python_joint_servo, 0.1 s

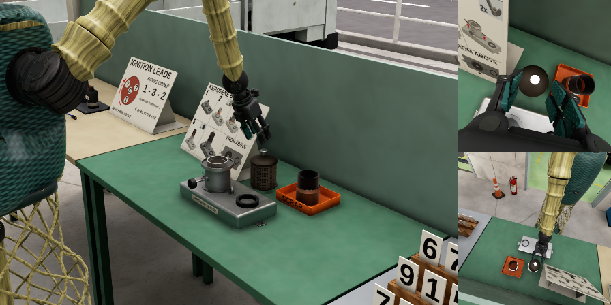R joints 134 10 -3 113 40 7 137, 772 -332 214, 44 -8 -90, -16 -99 1, 56. Torso joints 798. Base. Camera -748 -1468 909, 71 59 -37, 64 -77 0
arm.servo_j([2.340, 0.181, -0.054, 1.964, 0.700, 0.126, 2.399])
arm.gripper.move(0.056)
torso.move(0.798)
base.move(0.000, 0.000, 0.000)

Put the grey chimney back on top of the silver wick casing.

arm.servo_j([2.284, 0.213, -0.031, 1.923, 0.689, 0.148, 2.386])
arm.gripper.move(0.048)
